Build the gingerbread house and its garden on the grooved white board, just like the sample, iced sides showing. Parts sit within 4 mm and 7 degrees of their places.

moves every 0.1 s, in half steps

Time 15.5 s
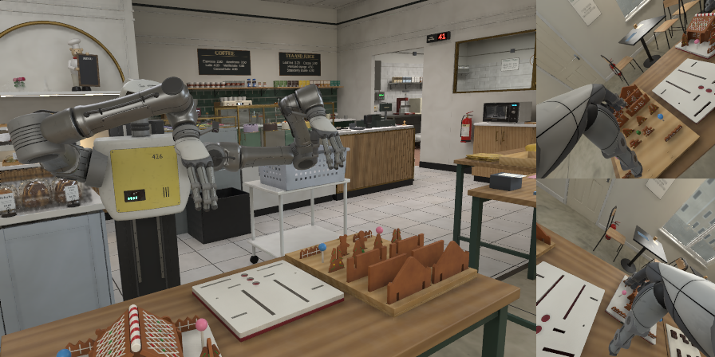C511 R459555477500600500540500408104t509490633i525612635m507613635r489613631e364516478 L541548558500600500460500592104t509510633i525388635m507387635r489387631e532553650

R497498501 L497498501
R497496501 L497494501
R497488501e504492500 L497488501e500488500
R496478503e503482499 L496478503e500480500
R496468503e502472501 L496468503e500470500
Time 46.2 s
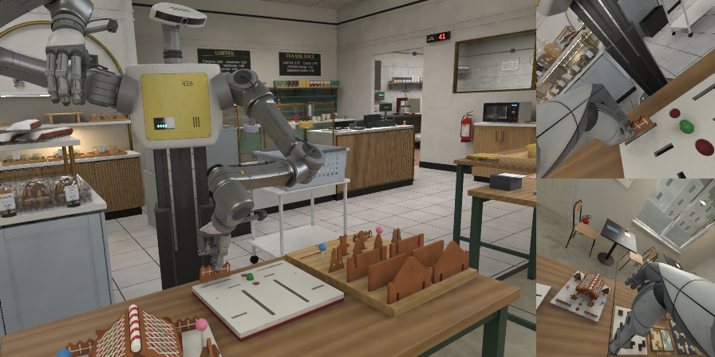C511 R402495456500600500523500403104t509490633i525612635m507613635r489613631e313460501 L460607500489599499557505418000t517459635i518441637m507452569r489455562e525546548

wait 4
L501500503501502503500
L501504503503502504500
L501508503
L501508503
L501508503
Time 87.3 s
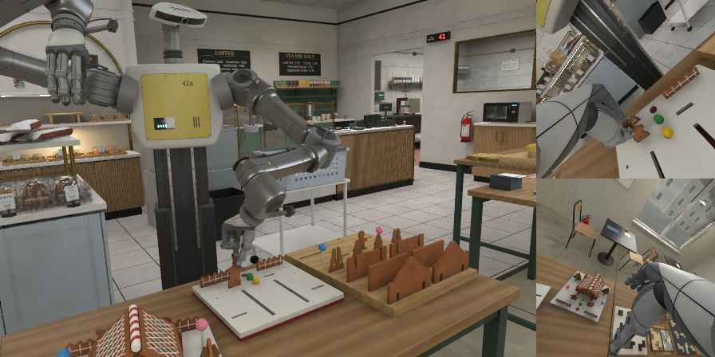C511 R402495456500600500523500403104t509490633i525612635m507613635r489613631e313460501 L475603496482598495557506418000t517460634i518442636m507452570r489454562e537535548

L496506500506500492500t500492498
L489506495509500486500t500492498
L487506494510500483500t500492498
L487506494509500485500t500491497e466490464
L489504495506500487500t500491497
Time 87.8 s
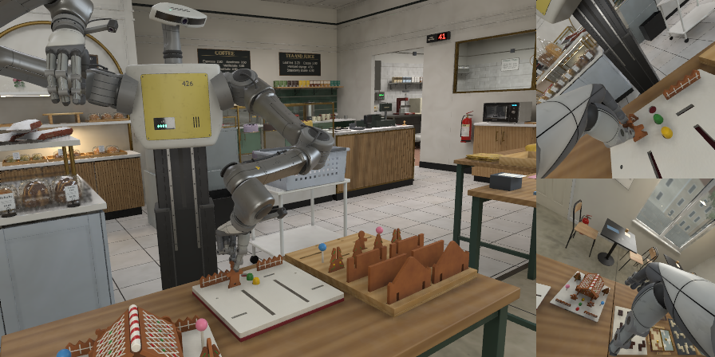C511 R402495456500600500523500403104t509490633i525612635m507613635r489613631e313460501 L473605495493600503557506418000t517460634i518442636m507452570r489454562e531534542

L494502499503500493500t500492497
Lt500492498
Lt500492498
Lt500492498
Lt500492497
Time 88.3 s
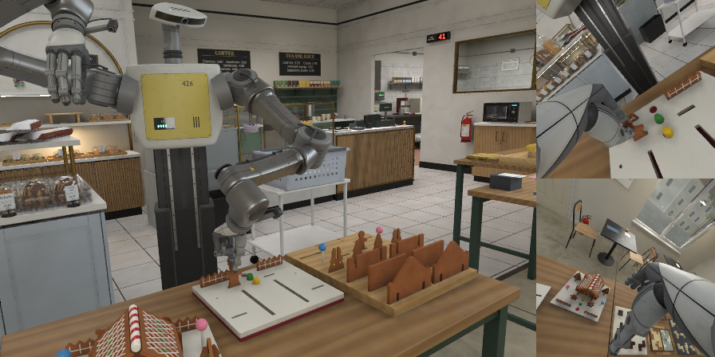C511 R402495456500600500523500403104t509490633i525612635m507613635r489613631e313460501 L472605494496600504557506418000t517460634i518442636m507452570r489454562e529533540

Lt500492497
Lt500496499i501504499
Lt500500501i500499500
L501498503t500501500
hold
Lt500501500i500499500
Lt500501500
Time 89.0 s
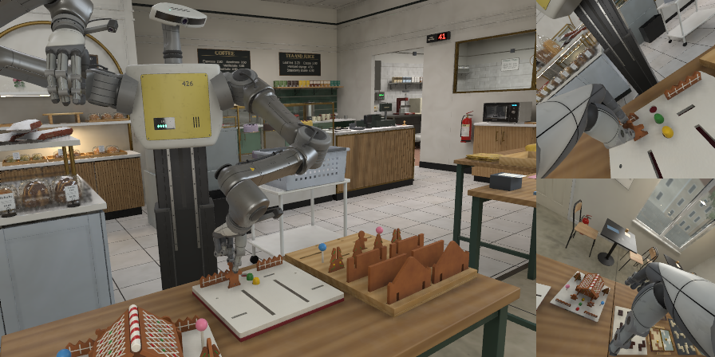C511 R402495456500600500523500403104t509490633i525612635m507613635r489613631e313460501 L472605494496600504557506418000t516462635i518440636m507452570r489454562e529533540

Lt499505500i499495500
Lt499507499i499491499m500500502r500502505
Lt499505500i499493500m500503505r500502507
Lt500501500m500502505r500502507
Li500499500m500500503r500501505
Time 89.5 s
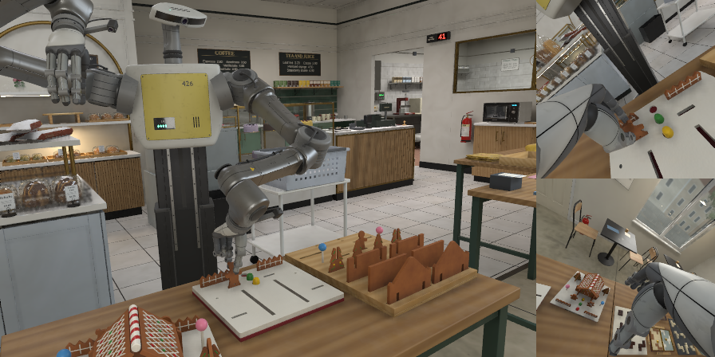C511 R402495456500600500523500403104t509490633i525612635m507613635r489613631e313460501 L472605494496600504557506418008t516467634i517432636m507454575r489457569e529533540

Lm500500503
L501494503
L501484503m500500502
L504466502m500500502
L506448501
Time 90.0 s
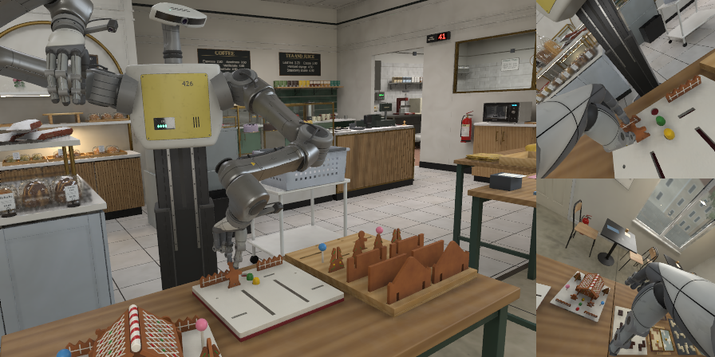C511 R402495456500600500523500403104t509490633i525612635m507613635r489613631e313460501 L472601494496600504557505418008t516467634i517432636m507454578r489457571e530532540

L527438513m500499502
L562438533
L591446551
L604460560
L611474565e574464568
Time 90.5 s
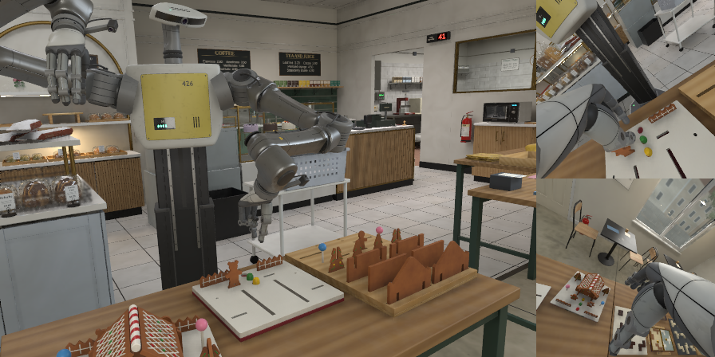C511 R402495456500600500523500403104t509490633i525612635m507613635r489613631e312460501 L492587505496600503557505418008t516467634i517432636m507453580r489457571e547524551

L611482565
L611486565
L611490565503500499500
L611494565
L611496565
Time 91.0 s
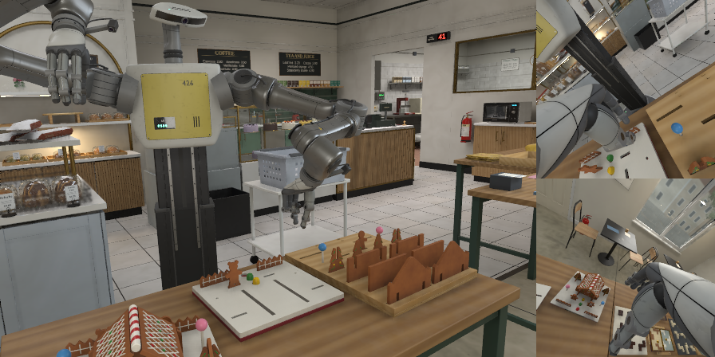C511 R402495456500600500523500403104t509490633i525612635m507613635r489613631e312460501 L522584522496600504557505418008t516467634i517432636m507453580r489457571e564514572

L609498564
L608500566501500498500e530460563
L608504566
L609508564
L607514563
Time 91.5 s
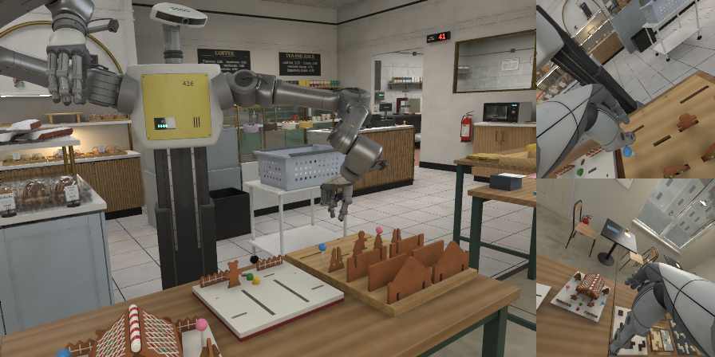C511 R402495456500600500523500403104t509490633i525612635m507613635r489613631e313461501 L551586539496600504558505418008t516467634i517432636m507453580r489457571e572504591

L605520564
L592530558
L571538546
L546538530
L519534516
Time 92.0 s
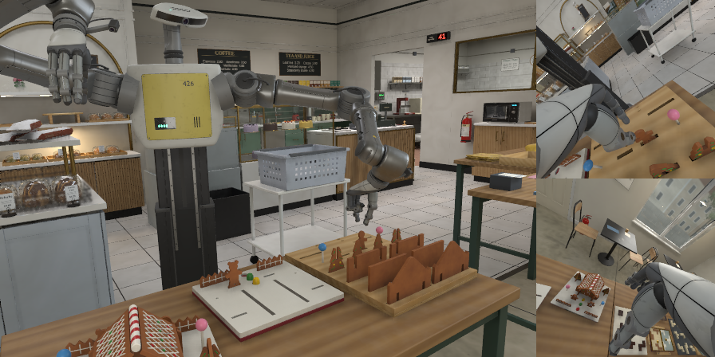C511 R403495456500600500523500403104t509490633i525612635m507613635r489613631e313461501 L571595551496600504558506419008t516467634i517432636m507453580r489457571e573503600

L502526505
L496516503
L496508503
hold
hold
hold
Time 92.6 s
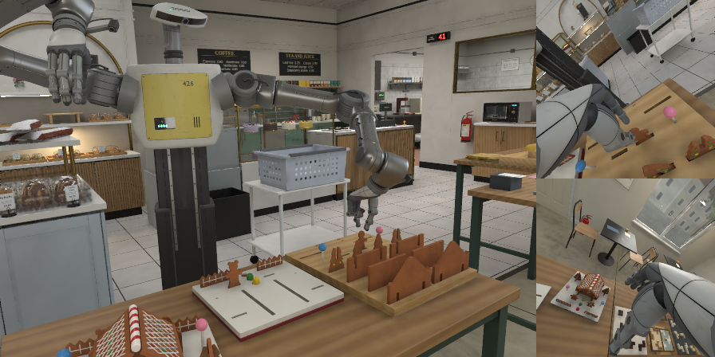C511 R402495456500600500523500403104t509490633i525612635m507613635r489613631e313461501 L571598552497600504558505418008t516467634i517432636m507453580r489457571e572506600

hold
hold
L494496499
hold
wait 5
L499508502500498500500
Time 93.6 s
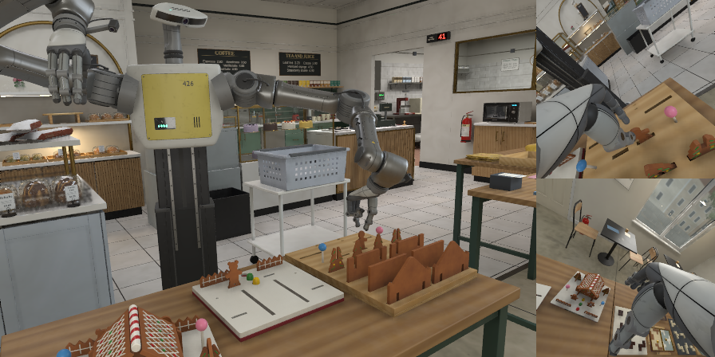C511 R402495456500600500523500403104t509490633i525612635m507613635r489613631e313461501 L571598551497600504558505418008t516467634i517432636m507453580r489457571e572506600

L499520502
L498526504
L498528504e494516489
L496524503
L496514503t500498500i500502500
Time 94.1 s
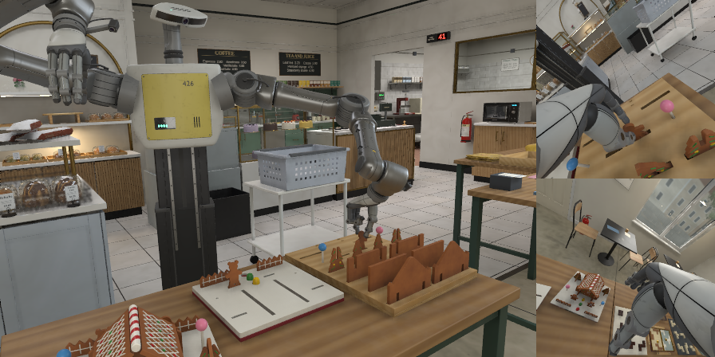C511 R402495456500600500523500403104t509490633i525612635m507613635r489613631e313460501 L571605552496600504558506419008t516467634i517432636m507453580r489457571e571510598

Lt501495500i500505500
Li500505500
L497498501t501495500i501506500
Lt501496500i501506500
Lt501496500i501506500
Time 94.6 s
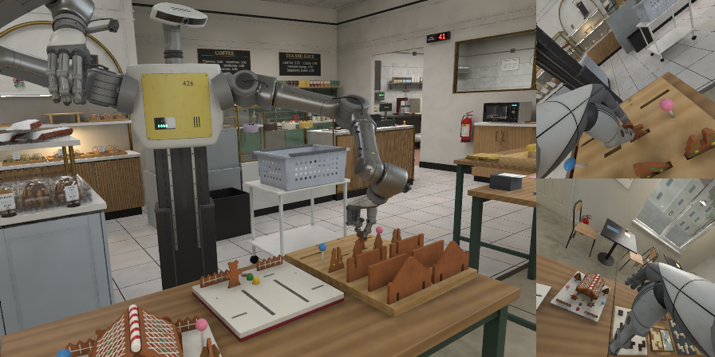C511 R402495456500600500523500403104t509490633i525612635m507613635r489613631e313460501 L571606552497600504558506419000t517460634i518439636m507453580r489457571e571510598

Lt500496500i500505500
Lt500497499i500504498
Lt500493497i501508496m500500497r500499497
Li501507497r500500497
Lt501491498i502508498m500500496r500500497
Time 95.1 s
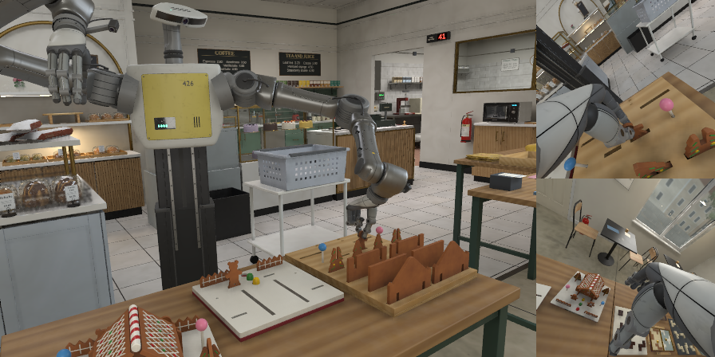C511 R402495456500600500523500403104t509490633i525612635m507613635r489613631e313461501 L571606552497600504558506419000t517459634i518442635m507453577r489456568e571510598

Lt500491498i501508498m500500497r500500497
Lt500492498m500500497r500500497
Lt501492498i501509497m500500497r500499497
hold
L499496502t501492497m500500497r500499498
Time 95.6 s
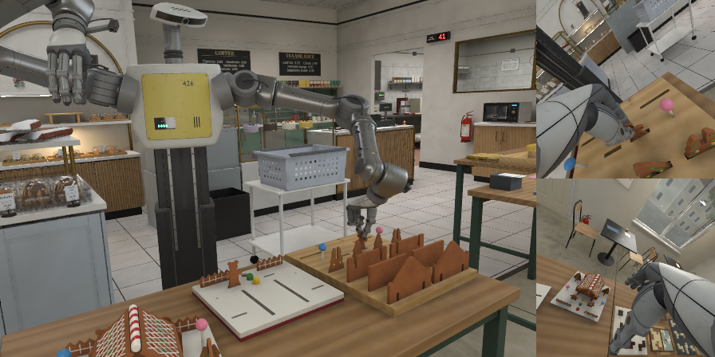C511 R402495456500600500523500403104t509490633i525612635m507613635r489613631e313460501 L571606552497600504558506419000t517459635i517441636m507453573r489456564e571510598

L499486502
L497472501t500492497m500499498r500499498
L494454499
L485436495
L460422481
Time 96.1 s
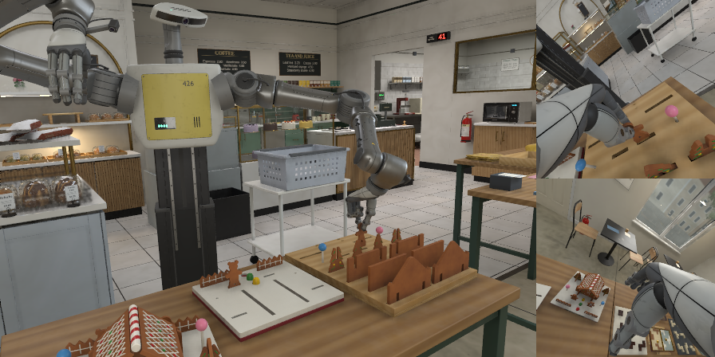C511 R403495456500600500523500403104t509490633i525612635m507613635r489613631e313460501 L569597551497600504558505419000t517459634i518442636m507452570r489454562e573505600

L434416467498500504500
L411426454497500505500
L397440445497500507500
L392456443496500509500t500492498e493508455
L388470441496500509500e488518441
